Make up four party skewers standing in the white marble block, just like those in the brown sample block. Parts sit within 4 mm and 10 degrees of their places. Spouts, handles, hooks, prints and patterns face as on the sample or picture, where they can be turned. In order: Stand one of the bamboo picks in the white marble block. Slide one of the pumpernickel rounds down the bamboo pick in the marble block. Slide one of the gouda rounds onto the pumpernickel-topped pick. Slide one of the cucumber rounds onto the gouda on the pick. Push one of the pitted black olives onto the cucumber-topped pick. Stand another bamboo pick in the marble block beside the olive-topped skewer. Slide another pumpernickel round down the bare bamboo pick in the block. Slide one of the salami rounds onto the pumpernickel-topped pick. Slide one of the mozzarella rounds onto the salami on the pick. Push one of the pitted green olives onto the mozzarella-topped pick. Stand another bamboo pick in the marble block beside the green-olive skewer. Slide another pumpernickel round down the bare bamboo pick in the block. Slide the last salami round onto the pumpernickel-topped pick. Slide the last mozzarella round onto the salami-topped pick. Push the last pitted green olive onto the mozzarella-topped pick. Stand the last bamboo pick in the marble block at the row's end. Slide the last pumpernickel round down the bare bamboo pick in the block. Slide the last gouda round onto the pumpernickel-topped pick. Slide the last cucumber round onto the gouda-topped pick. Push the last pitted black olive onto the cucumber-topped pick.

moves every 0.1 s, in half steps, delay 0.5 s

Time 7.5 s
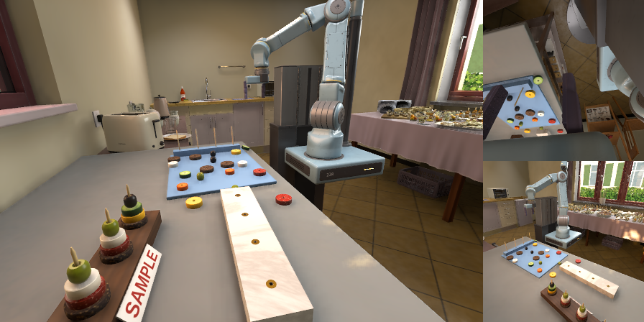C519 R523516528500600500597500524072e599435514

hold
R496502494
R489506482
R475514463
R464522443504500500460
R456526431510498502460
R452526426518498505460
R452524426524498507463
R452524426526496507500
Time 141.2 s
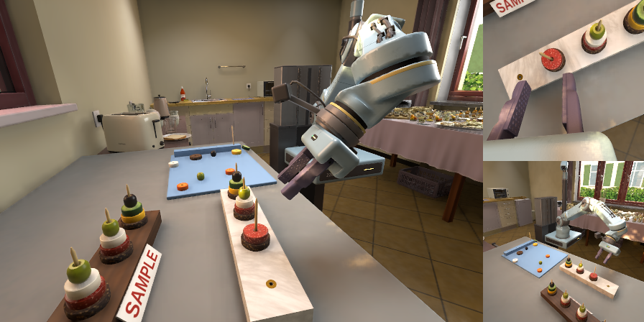C519 R515535331431572505507500600040e578480403

R441494586500514502500
R439492586500514502500
R439492586502514502500
R439494586502516502500
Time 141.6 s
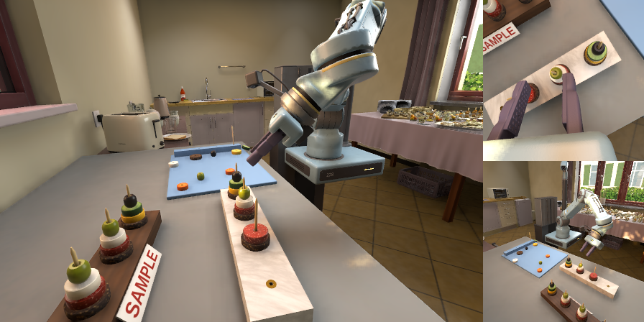C519 R503530350431571512517501598040e576467412

R441492586500516502500
R439492586500514502500
R439492586502514502500
R439492586502516502500
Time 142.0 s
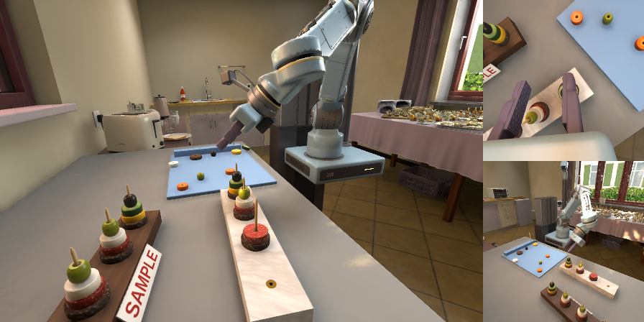C519 R490528370432571519528500596040e571461420

R441494584500516502500
R441500586500514502500
R439506586502514502500
R441520584502514502500
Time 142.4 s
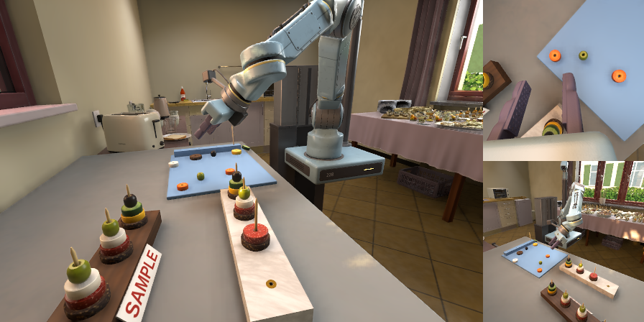C519 R476527389434570527539501592040e565457425

R443536578502514502500
R450554568502514502500
R456570559500512502500
R469584543500508500500
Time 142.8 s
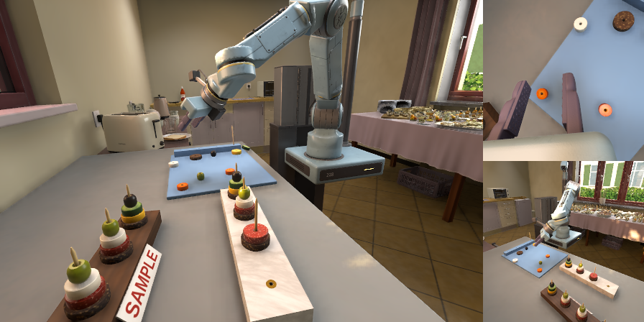C519 R463526408436569535549501587040e558456430

R479586529500506500500
R490568514
R496542506
R498520502
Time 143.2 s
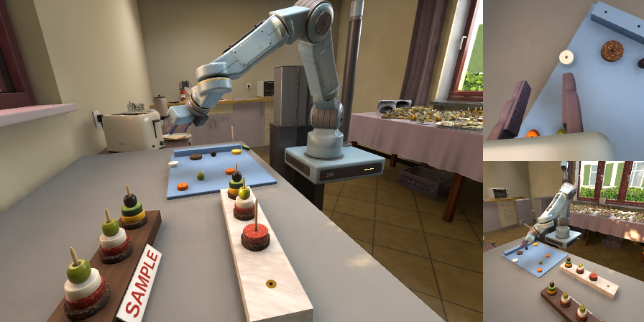C519 R450533425440567543558500581040e548461430

hold
hold
hold
R494518506500502500500
